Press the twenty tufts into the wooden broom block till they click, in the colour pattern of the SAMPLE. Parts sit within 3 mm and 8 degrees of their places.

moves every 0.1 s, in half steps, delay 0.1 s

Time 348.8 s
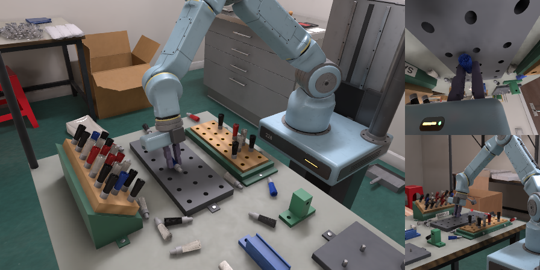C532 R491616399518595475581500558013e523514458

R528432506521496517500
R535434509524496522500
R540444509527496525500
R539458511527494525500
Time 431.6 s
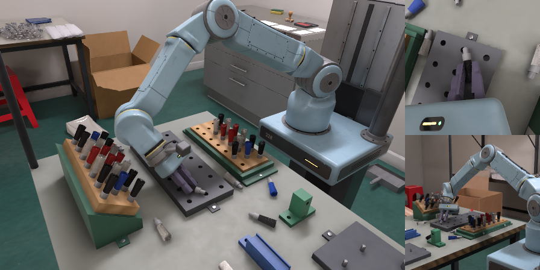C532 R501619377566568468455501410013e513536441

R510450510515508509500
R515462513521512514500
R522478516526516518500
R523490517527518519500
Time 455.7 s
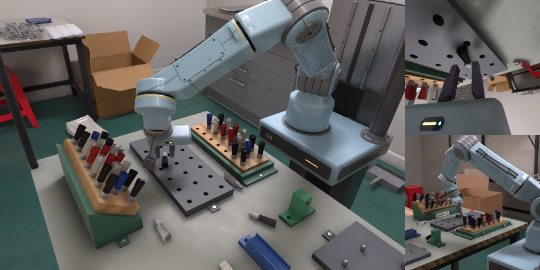C532 R479616405497595531401500490025e550525401

R501528504
R500518503
R500508500
hold
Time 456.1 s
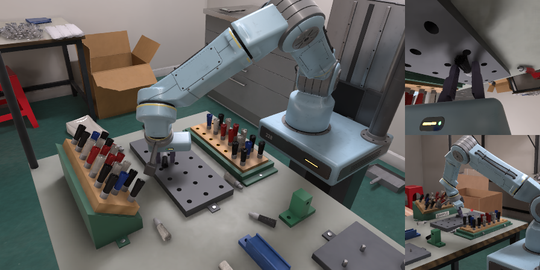C532 R479620406497595531401500490025e549527400

hold
R500504500500500500490
R500504500500500500490
R500504500500500500490
R500504500500500500479
hold
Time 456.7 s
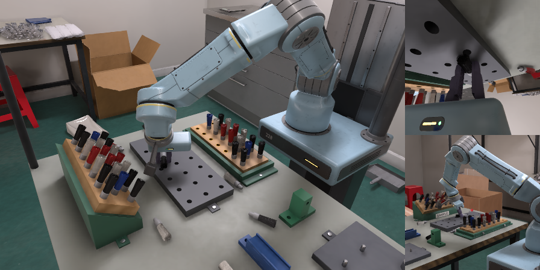C532 R480620406497595531401500490015e549527400

hold
hold
hold
hold
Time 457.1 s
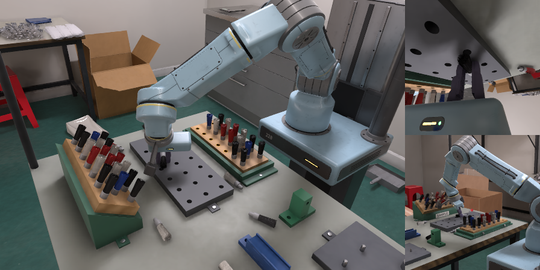C532 R480620406497595531401500490013e549527400

hold
R500482500
R502460503497500500500
R509440511490498497500
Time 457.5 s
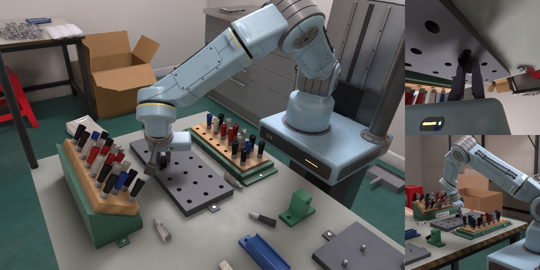C532 R480620406497595531401500490013e549526401

R515434519484498495500
R521434527475498494500
R525436536467496493500
R528444539464496492500
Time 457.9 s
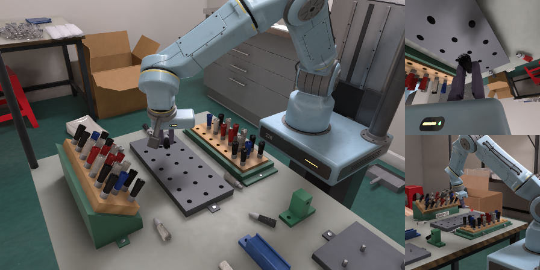C532 R482607409499597522401501489013e552513411

R529456538465496491500
R530474535465496491500
R528486536465496491500
R528494539465496491500
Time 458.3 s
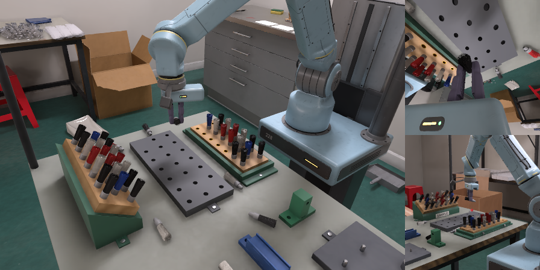C532 R488597417504600496401503485013e554500430

R528500539465494491500
R529500538465494491500
R529500538464496492500
R528500536464496492500
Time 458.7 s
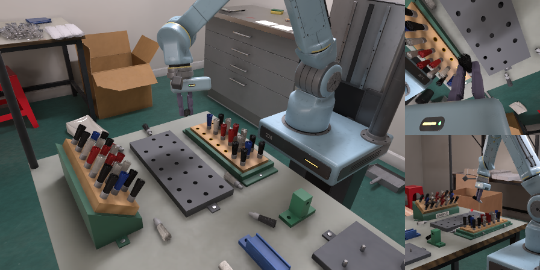C532 R494595425511595471402505480013e552495445

R528500539465496491500
R528500539467496493500
R529500538467494493500
R528500536465494491500
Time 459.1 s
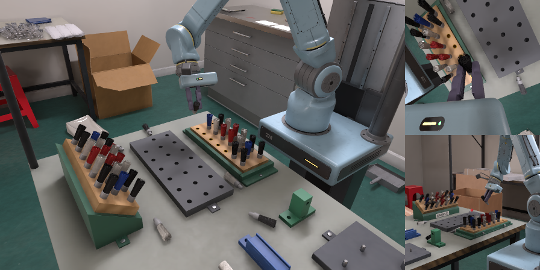C532 R502595435517581444403504476013e548494457

R529500538465496491500
R529500541464496492500
R529500538464494492500
R528504536465494491500
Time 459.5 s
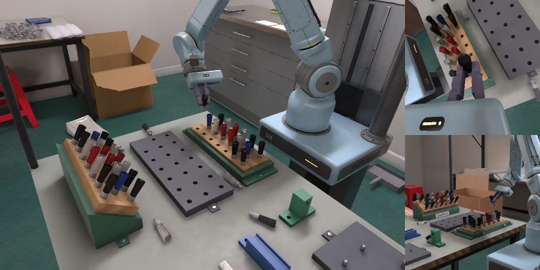C532 R508595443523563426404502472013e542497468

R526510538467496493500
R523522533471496495500
R521534527475496494500
R513542517484498495500
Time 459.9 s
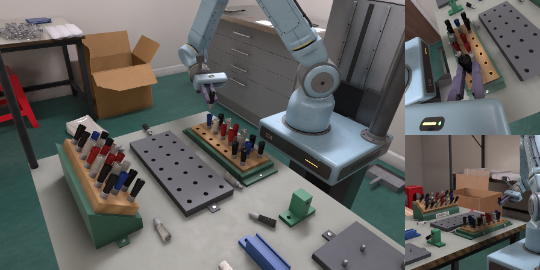C532 R514597451528541414405500469013e534504480

R509544511490498497500
R504540505
R501532502
R500518500
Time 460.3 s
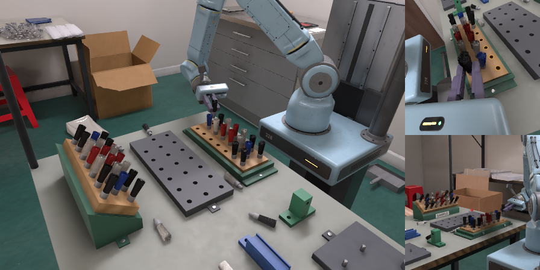C532 R516605453531533411406499467013e525513487

hold
hold
hold
R500504500
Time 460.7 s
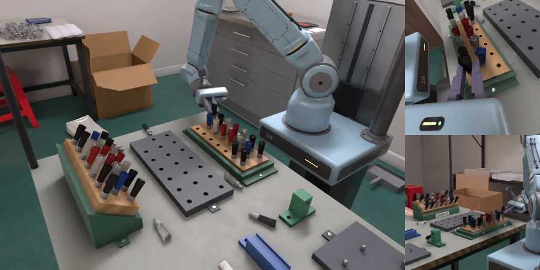C532 R516608453531533411406499467013e524514487

R500508500
R500510500
R500510500
R500514500
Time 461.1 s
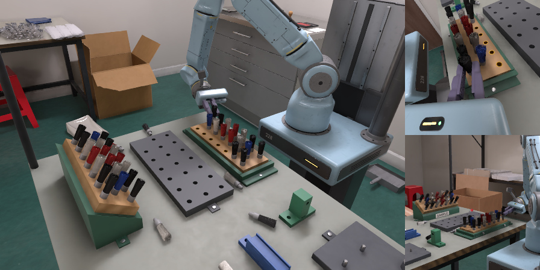C532 R516610453531533411406499467013e523515487

R500518500
R498522501
R500524500
R500518500
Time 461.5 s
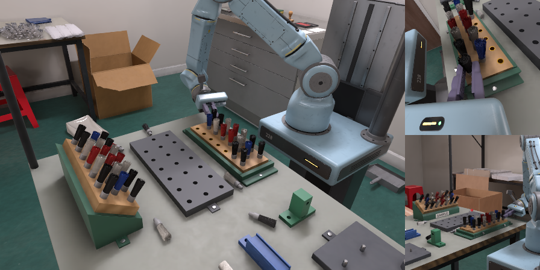C532 R516613453531532410406499467013e521518487

R500518500
R500518500502500503500
hold
R500516500
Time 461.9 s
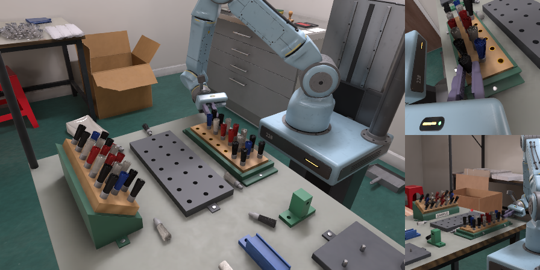C532 R516613453531531410405500468013e520519488

R500508500
R500500500
R500498500
hold
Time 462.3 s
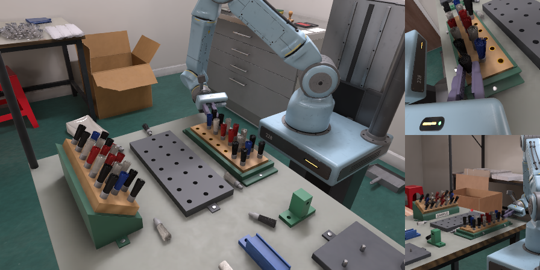C532 R516613453531532410405499468013e521519488

hold
R500498500501500502512
hold
hold
hold
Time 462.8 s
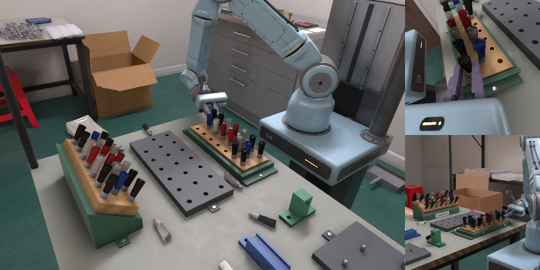C532 R516613453530533411405499468024e521518487

R500496500
R494492499499500498500
R493480498
R496466498
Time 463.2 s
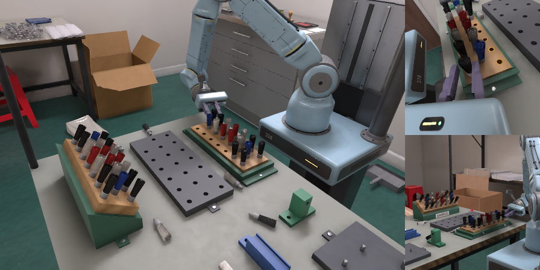C532 R516613453530533411405499468025e521518487

R497454500
R494448499
R480454500504498502500
R461466502508496504500
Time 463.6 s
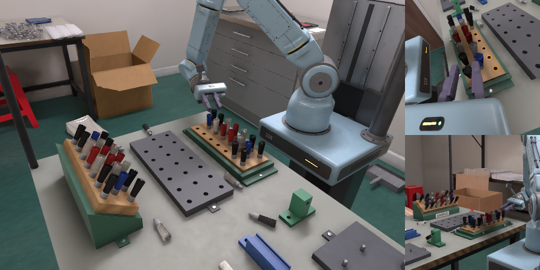C532 R515605453530532410405499468025e527511486

R441482505511496504500
R424492506514496505500
R414500506518494507500
R408502505519494508500
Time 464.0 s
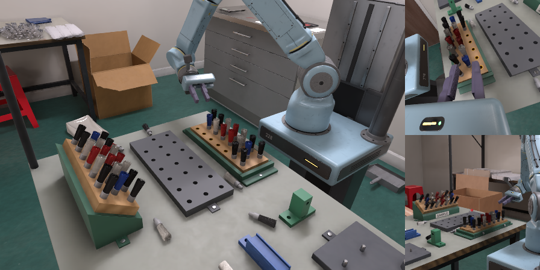C532 R503598454532541414407499465025e528509483

R408506505517494509500
R408512505517494509500
R406526506518494507500
R409540507518496507500
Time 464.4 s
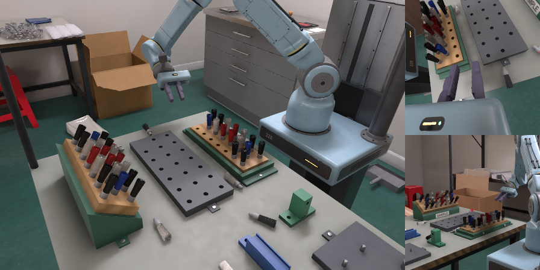C532 R483599455534554423409499459025e522515479

R415548505516496508500
R422550504516496508500
R438548505512496506500
R458540505508498504500
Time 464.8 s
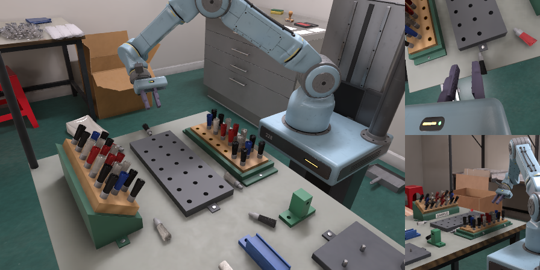C532 R466607457534563430410500456025e512528476

R477526503505500504500
R490512500
hold
R500502500500500500500
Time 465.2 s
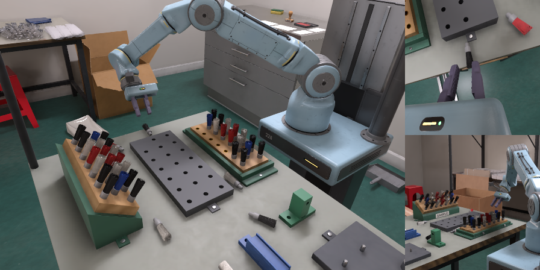C532 R458614457533568435411500455025e508535475

hold
R504510495
R511526484
R514534476500502500500
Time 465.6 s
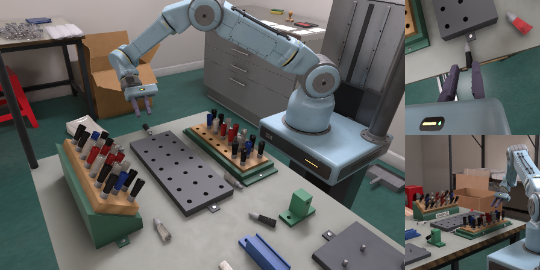C532 R458615457533568435411500455025e508536475

R512534476
R509528483
R507528487
R504520492
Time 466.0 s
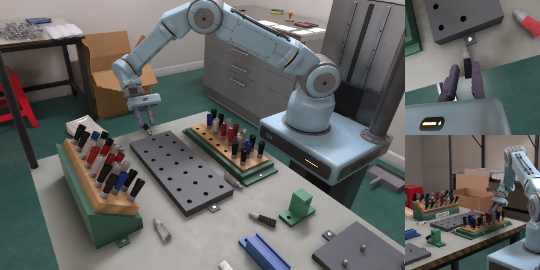C532 R461621453533568434410500456025e507537472

R500510497
hold
R500502500
R500502500500500500475
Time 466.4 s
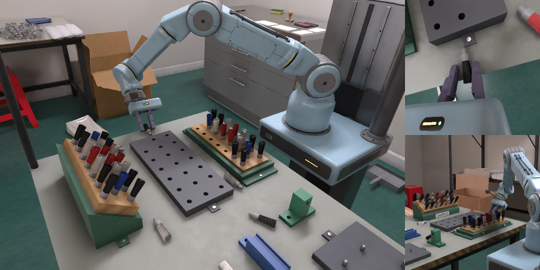C532 R461625451533568435410500455025e507538472

hold
hold
hold
hold
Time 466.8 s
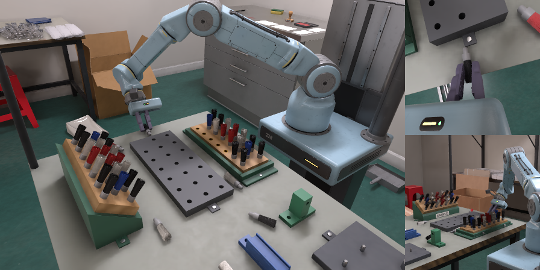C532 R461625451533568435410500455014e507538472

hold
hold
hold
R500482500
R503460500503502500500
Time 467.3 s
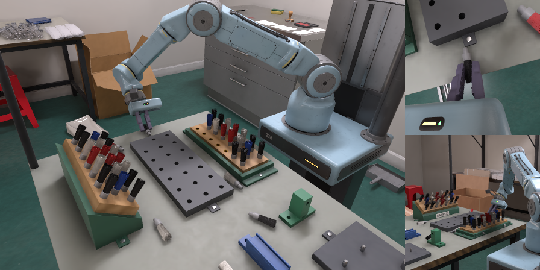C532 R461625451533568435410500455013e507538472

R509442498510504500500
R516440495517506499500
R525444493524512499500
R532454493530516500500
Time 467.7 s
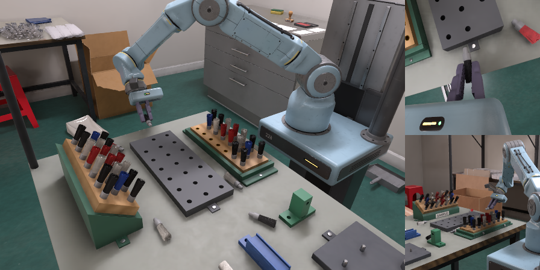C532 R463614451531573438409503458013e512529468

R534470492533516500500
R533486490533514500500
R532494493533516500500
R532500493534516499500
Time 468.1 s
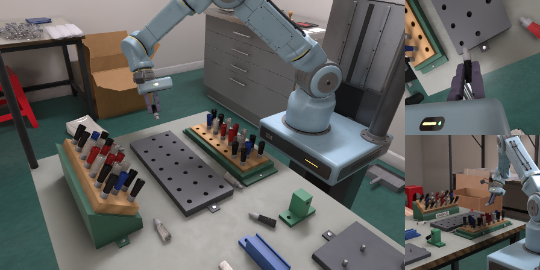C532 R470607449525585454405512471013e522516457

R534500492534516499500
R533500490534516502500
R534500492534516502500
R532500493534516499500
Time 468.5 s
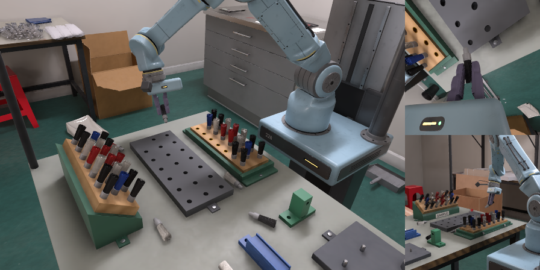C532 R477607448521594471403517485013e531510445

R532502493534516499500
R534502492533516500500
R534500492533516500500e539506432
R534500494534516499500
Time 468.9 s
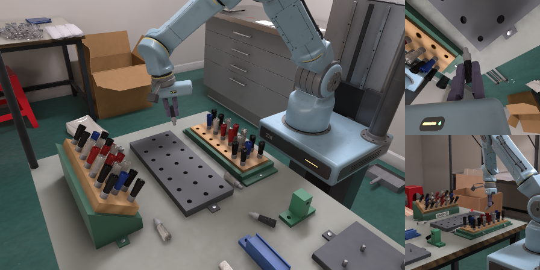C532 R484607446518598494402518501013e539508432

R534500492534516499500
R534500492533516500500
R534500492534516502500
R534500492536516500500
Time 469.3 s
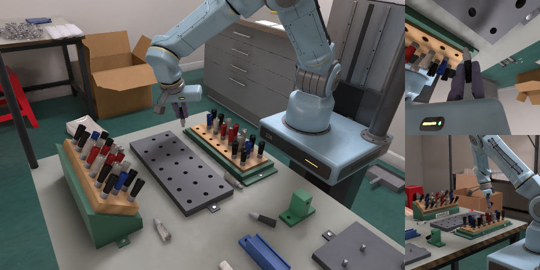C532 R492607444520596518403516520013e547511418

R534500492534516499500
R535500493534516499500
R535500493533516500500
R534500492533516500500
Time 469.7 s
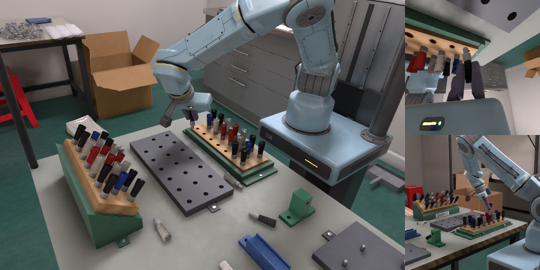C532 R500606442523589540407509534013e555518404

R530500492530514500500
R525502493526512500500
R519508495518508501500
R513512497512506499500
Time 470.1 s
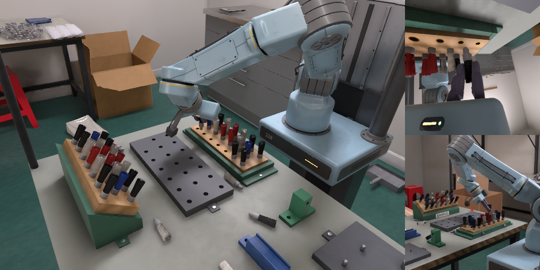C532 R506606441528578556411499545013e560526394

R507508500506504498500
hold
hold
R500506500
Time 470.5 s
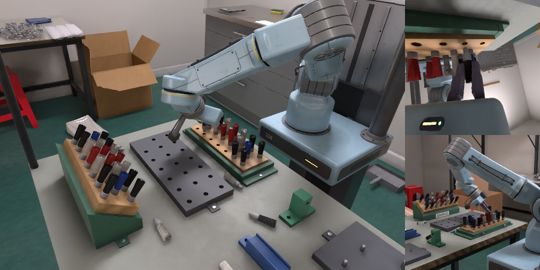C532 R508608440530574560412497548013e561529392

R500510500
R500510500
R500510500
R500514500
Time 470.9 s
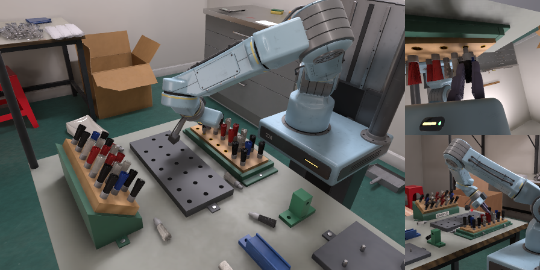C532 R508610440530574560412497548013e561530391

R500518500
R500518500
R500518500
R500520500
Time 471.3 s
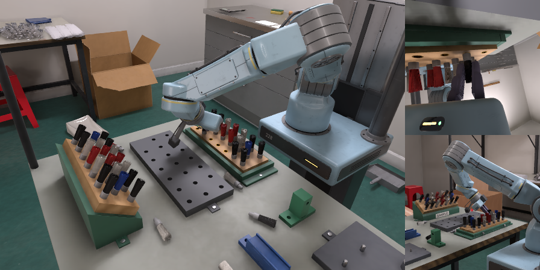C532 R508613440530574560412497548013e560532390

R500524500
hold
hold
R500512500
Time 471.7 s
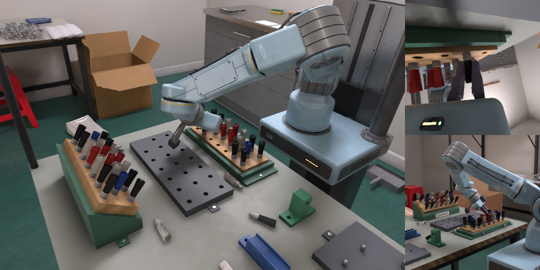C532 R508613440531574560412498548013e559533390

R500500500
R500498500
hold
hold
R500498500500500503512
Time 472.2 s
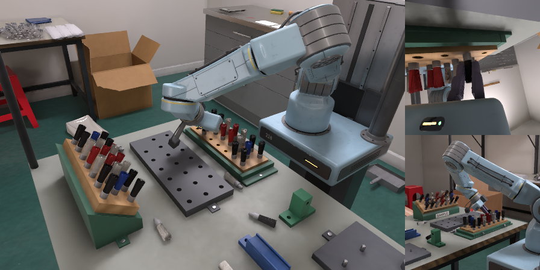C532 R508613440531574560412498548013e560533390

hold
R500498500500500500500
hold
R500498500
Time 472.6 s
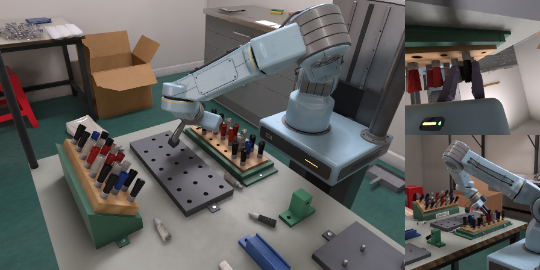C532 R508613440530574560412497548025e560532390

R496494501
R494482502
R494470499499500498500
R495466484497494500500
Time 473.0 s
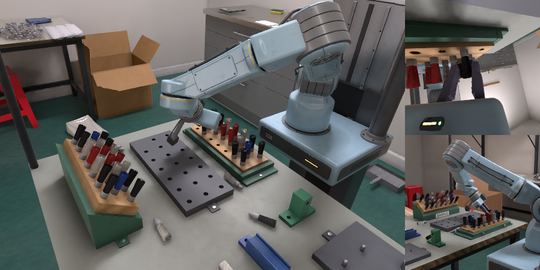C532 R507610441530574560412497548025e560532391

R490470465494488499500
R486480440492480499500
R481490419490472497500
R478496406489468499500
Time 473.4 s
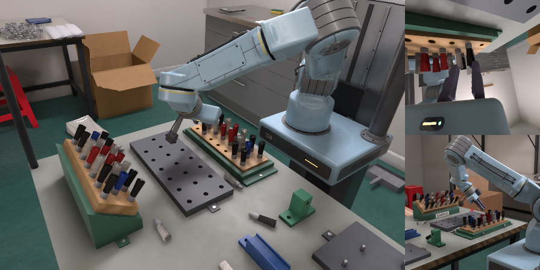C532 R504604431524577559407500537025e563527392

R476500403487468500500
R477500401486466498500
R477500404486466498500
R477500401486468498500
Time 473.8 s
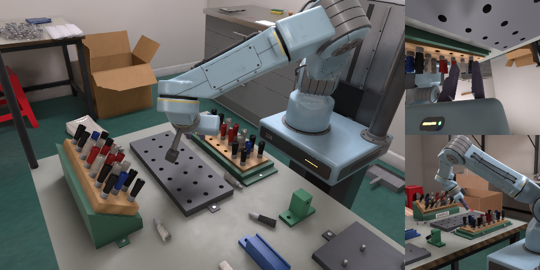C532 R500604413512582556401504516025e567527391

R478502403487468500500
R478502403486466498500
R478500403486466498500
R476500403486468498500
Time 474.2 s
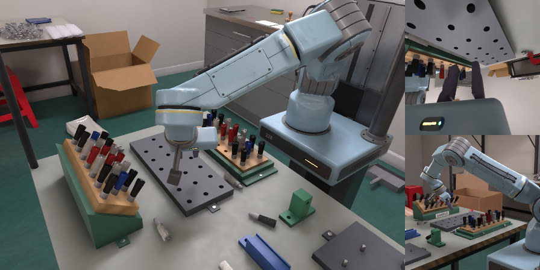C532 R495604391500587550401505491025e566529390

R477502404486468501500
R477506404486468501500
R477510401486466498500
R478518409488468497500
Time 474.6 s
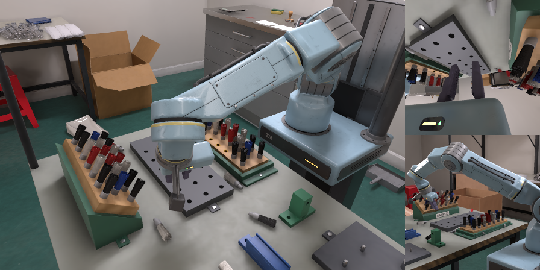C532 R489605367489592538407503463025e563534388

R481528419489472499500
R486534435490478500500
R489534456492484499500
R493524475494490499500
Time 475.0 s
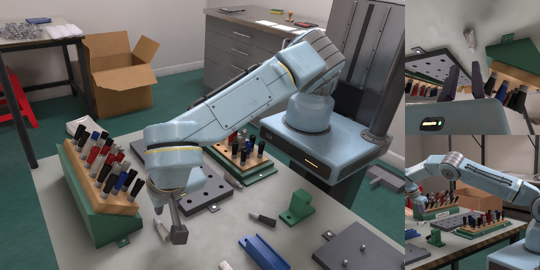C532 R485611351484595528416501446025e557543386

R497512490
hold
hold
hold
R496522505500502500500
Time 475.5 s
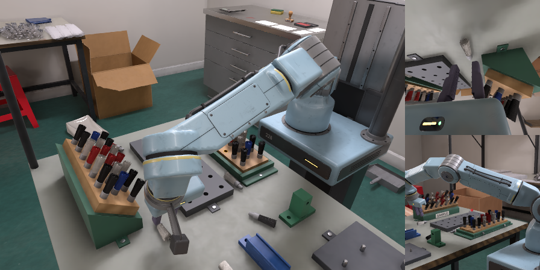C532 R485613349483595526417501444025e556546386

R492542509500504500500
R492544509
R495534509
R498532507
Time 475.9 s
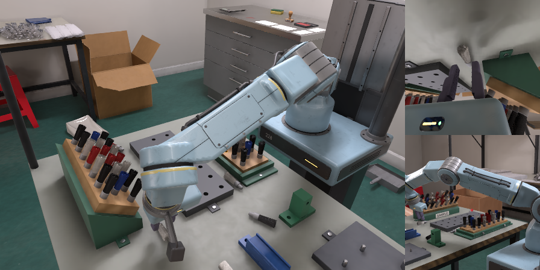C532 R484620350484595526416501445025e554549385

R498530504
R498518501
hold
R498502501500500500475
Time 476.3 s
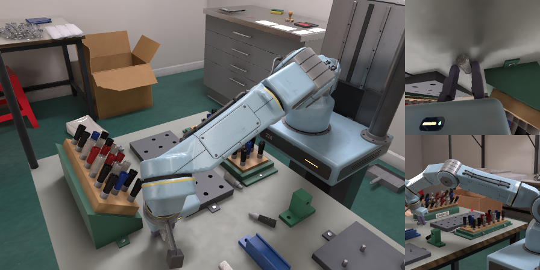C532 R483625351483595526416501445025e554551384

hold
hold
hold
hold
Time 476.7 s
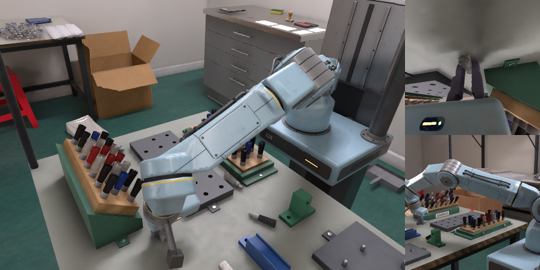C532 R483625351483595526416501445014e554551384

hold
hold
hold
R500482500
